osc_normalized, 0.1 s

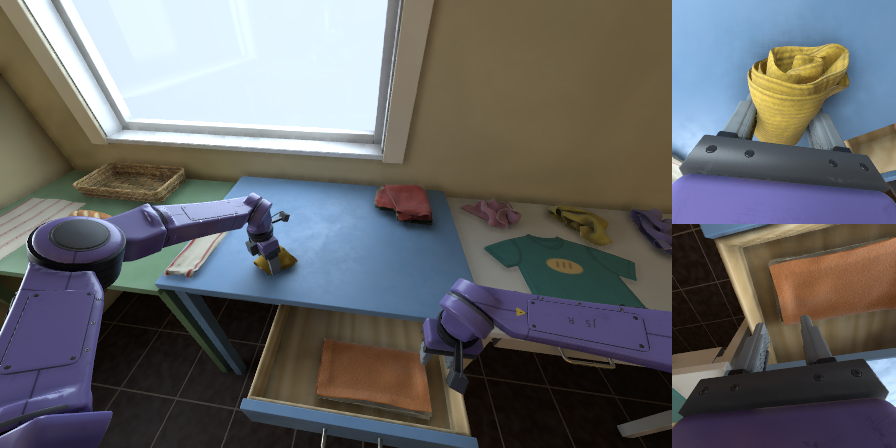R 377 -170 875, 0 0 -100, -1 100 0, 42. L 599 292 845, 0 0 -100, -64 -77 0, 60. Base. Head 9 41. Camera 133 12 1450, 74 11 -66, 15 -99 0

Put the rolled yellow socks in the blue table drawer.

[0.000, 0.000, 0.000, 0.000, 0.000, 0.000, 0.10, 0.000, 0.000, 0.000, -0.003, 0.001, -0.001, -0.13, 0.000, 0.000, 0.000, 0.000, 0.000]
